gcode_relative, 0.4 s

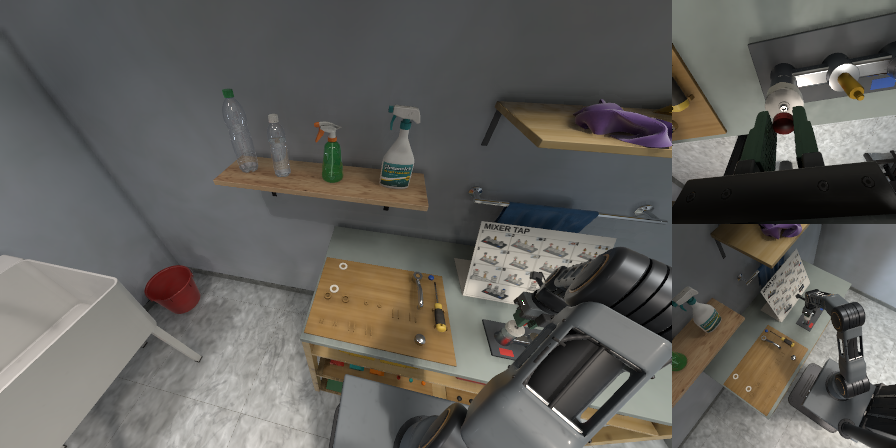R 433 -301 146, 0 1 -100, 1 -100 -1, 21. Base. Camera 21 184 808, 72 16 -68, 21 -98 0

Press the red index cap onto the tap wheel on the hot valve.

G91 G1 X-1.2 Y0.8 Z-5.6 A0.0 B0.0 C0.0 S10.7
